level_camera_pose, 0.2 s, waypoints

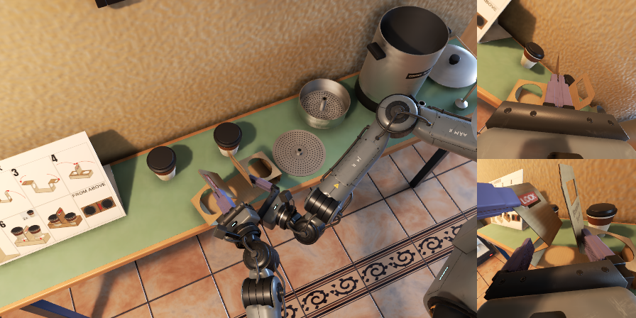R 0 1068 455, -83 14 54, 54 0 84, 94. L -60 990 418, -49 21 85, 69 -50 52, 1. Base. Camera 1177, -1 88 47, 100 1 0
R500767364417514554554500584094 L485747355451521585569450552001 B500500500

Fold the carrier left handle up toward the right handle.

R499767364421514559560500580094 L485747355451521585569449552000
